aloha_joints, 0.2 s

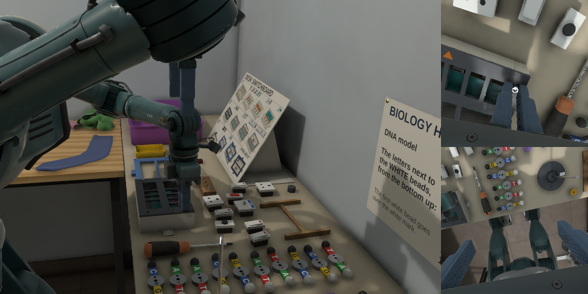R joints 120 25 -87 106 -59 97 -96, 349 -51 389, 0 0 -100, 0 -100 0, 110. L joints 51 46 -67 113 -117 93 69, 394 184 66, 1 0 -100, 13 -99 0, 8. Torso joints 409. Base. Camera 244 -726 562, 24 91 -35, 97 -24 4
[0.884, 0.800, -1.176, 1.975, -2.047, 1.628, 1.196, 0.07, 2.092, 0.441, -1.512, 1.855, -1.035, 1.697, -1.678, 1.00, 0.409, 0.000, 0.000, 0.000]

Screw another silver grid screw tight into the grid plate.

[0.933, 0.810, -1.243, 1.967, -2.021, 1.594, 0.697, 0.00, 2.092, 0.441, -1.512, 1.853, -1.035, 1.697, -1.680, 1.00, 0.408, 0.000, 0.000, 0.000]
